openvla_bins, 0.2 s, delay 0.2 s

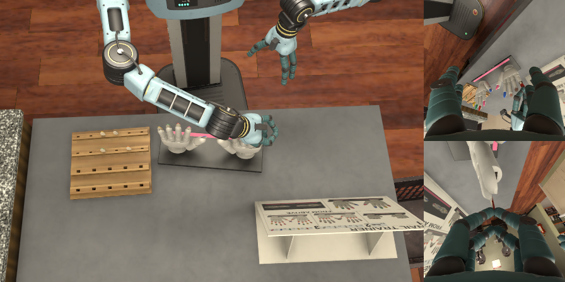R 166 -24 1336, 64 9 76, 1 -99 12, 0, tips 19 -6 130, 19 7 130, -19 5 130, -19 -5 130. L 172 -223 1338, -18 52 84, 71 66 -25, 112, tips 18 66 131, 19 -66 131, -19 -66 131, -19 66 131. Base. Camera 1445, 0 -36 -93

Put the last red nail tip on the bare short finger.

127 128 128 128 128 128 0 128 128 128 128 128 128 128 128 128 128 128 128 128 128 128 128 128 128 255 128 128 128 128 128 128 128 128 128 128 128 128 128 128 128
